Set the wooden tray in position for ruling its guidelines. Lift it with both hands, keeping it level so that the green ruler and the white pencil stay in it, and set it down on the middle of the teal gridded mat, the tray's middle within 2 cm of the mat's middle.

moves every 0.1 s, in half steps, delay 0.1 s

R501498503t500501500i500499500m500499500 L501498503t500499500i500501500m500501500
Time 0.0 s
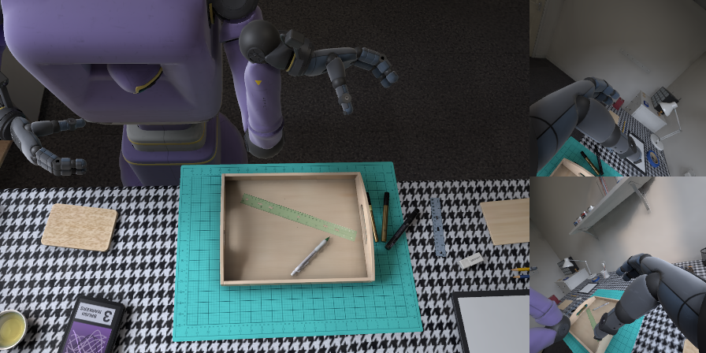C567 R421667333593535515521485403083t517489604i526592607m507592607e331714371 L551639345560525424422497437082t517511604i526408607m507408607e510703358

R506502502495496504500t500511501i500488500m500488500 L502504501504502501500t500489501i500512500m500512500
R514508500489492509500 L506514499508504503500
R524514497481488514500t500514501i500489500m500489500 L511526495512508503500t500486501i500511500m500511500
R534522496476484518500t500506500 L513538492517510504500t500494500
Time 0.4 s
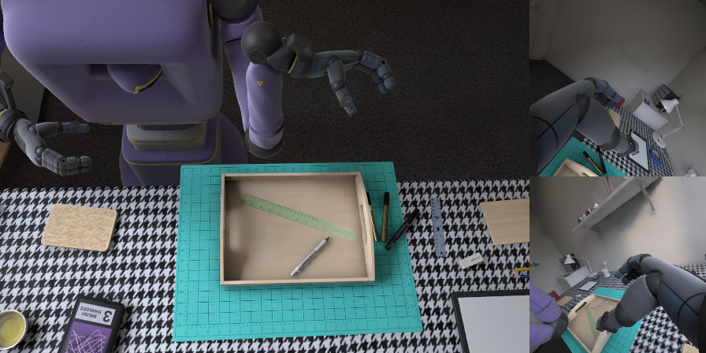C567 R423668333591538516525482405070t517497605i526583607m507583607e331713370 L551641345559528424421498438070t517503605i526417607m507417607e510704358

R544526496475482519500t500506500i500495500m500495500 L517548490518510505500t500494500i500505500m500505500
R551528496474480521500t500501500i500499500m500499500 L519554489520512506500t500499500i500501500m500501500
R555530496474480521500t500511500i500493500m500497500 L522556489520512506500t500489500i500507500m500503500
R557530498474482521500t500501500i500499500m500499500 L522558489518512505500t500499500i500501500m500501500
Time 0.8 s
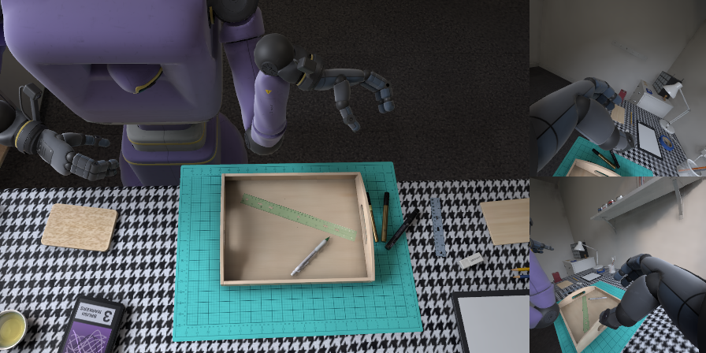C567 R433676332580557519543468415057t517505606i526577607m507577607e335710364 L556653342550542424416504446056t517495606i526423607m507423607e510710364

R555530496474482521500t500512499i500491499m500495499 L521558487519510503500t500488499i500509499m500505499
R555528496474482521500t500497500i500499500m500499500 L521558487519510503500t500503500i500501500m500501500
R556528499475482519500 L521558487520512506500
R556530499475482519500 L522558489520512506500
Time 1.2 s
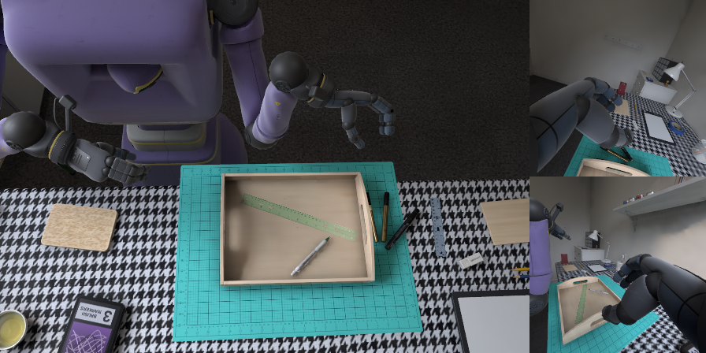C567 R446683331567572517559461429046t517511605i526573606m507573606e343707358 L560667339542555428411508454046t517489606i526427606m507427606e510718372

R555530496474482521500 L522556489518510505500
R555530496474482521500 L521556487518510505500
R554532498474482521500t500499500 L520558485519512503500t500501500
R553532497475482519500 L520558485519512503500
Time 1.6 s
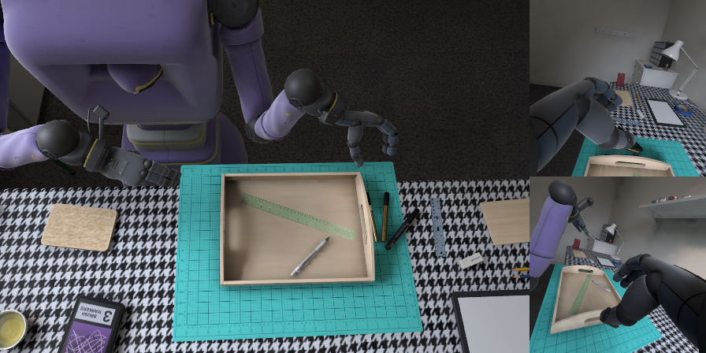C567 R458691329553584510574459447052t517507606i526574607m507574607e353703352 L565681335534567434408510463051t517493606i526426607m507426607e510724379

R551534496475482519500 L519558486518510505500
R549536495474482521500 L519556486518510505500
R549538495472482520500 L517558485520512506500
R547538495475482519500 L517556485520512506500
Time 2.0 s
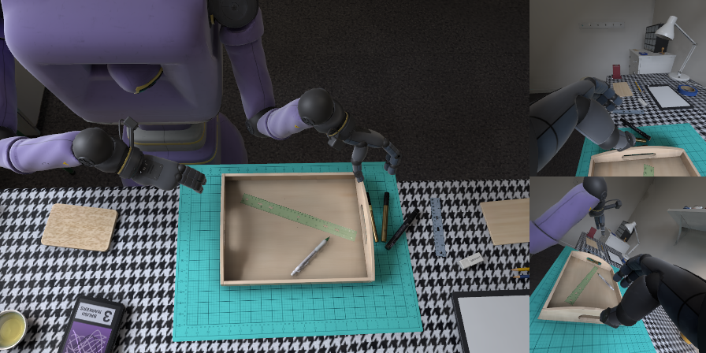C567 R469700328538592499587464466052t517506606i526574607m507574607e363698348 L569695332526577442404511473052t517494606i526426607m507426607e510727385

R543542493475482519500 L516558484518510505500
R540546491474482521500 L515558481519510503500
R534546492474482521500e537470491 L512554482519512503500
R527542492475482519500e529454486 L510550485518512505500
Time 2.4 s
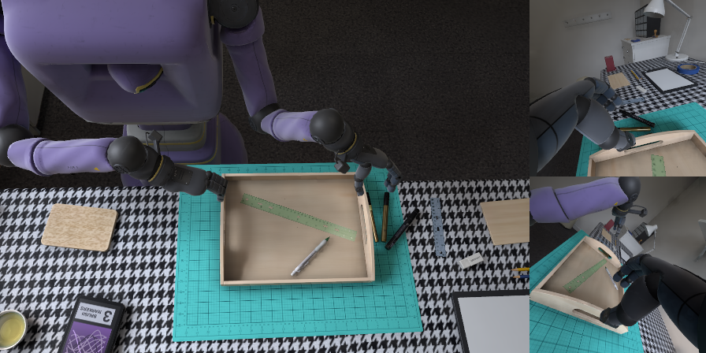C567 R479710325524596485595473485052t517506606i526574607m507574607e374693346 L573709328518586453402511483052t517494606i526426607m507426607e512729388

R516536491476482518500e523450484 L506540487518510505500
R510532492476482518500e522454489 L503532488517508504500
R506524494480486515500e520464492 L502522489514508505500e497494486
R503514499486490510500e515474496 L502514494509506504500e489494481
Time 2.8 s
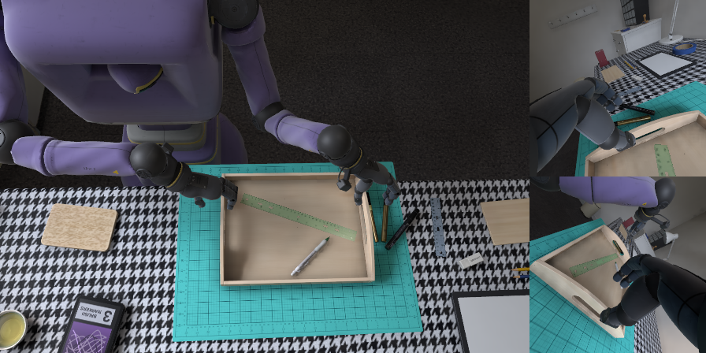C567 R483719323514594470599486502052t517506606i526574607m507574607e380683343 L575719325511593464401509492052t517494606i526426607m507426607e514728389

R498506499491494506500e507486497 L499506497506504502500e490498486
R497500501496498502500
hold
hold
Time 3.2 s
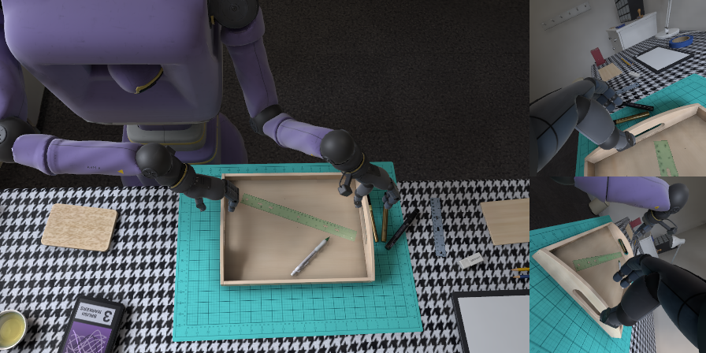C567 R483720322511593465599490507052t517506606i526574607m507574607e381679342 L575721324509594467400508494052t517494606i526426607m507426607e513728387

hold
hold
R498496503 L498496503
R497494505 L495494504
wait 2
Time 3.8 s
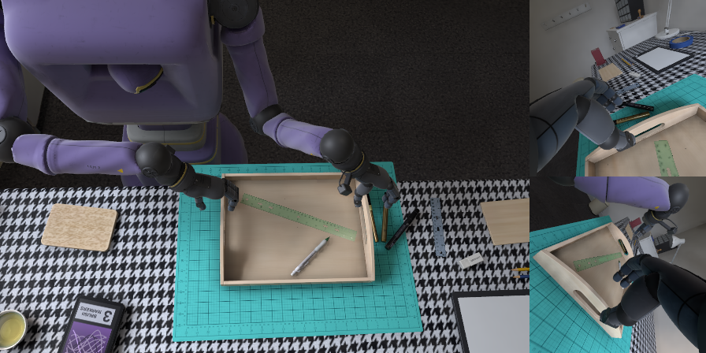C567 R483720322511593465599490507052t517506606i526574607m507574607e381680342 L575720324509594467400508494052t517494606i526426607m507426607e512728387

L499496502
hold
R499500502t500504500i500495500m500495500 Lt500496500i500505500m500505500
R498512499t500505500 L498510496t500495500
R501528496i500495500m500495500 L500528490i500505500m500505500
R502544489t500504500i500495500m500495500 L500542486t500496500i500505500m500505500
